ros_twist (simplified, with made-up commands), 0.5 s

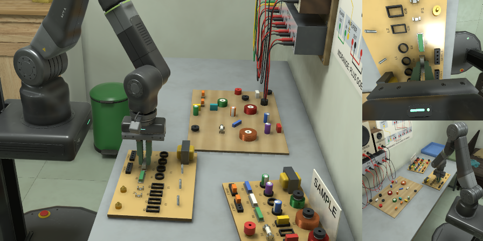R 396 -219 37, 0 0 -100, -100 1 0, 9. Base. Camera 565 -1333 735, -6 89 -46, 100 7 1

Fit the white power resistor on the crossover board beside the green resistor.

twist: {linear: {x: -0.001, y: -0.003, z: -0.014}, angular: {x: 0.00, y: 0.00, z: 0.00}}
gripper: {position: 0.007}
cmd_vel: {linear: {x: 0.000, y: 0.000}, angular: {z: 0.000}}
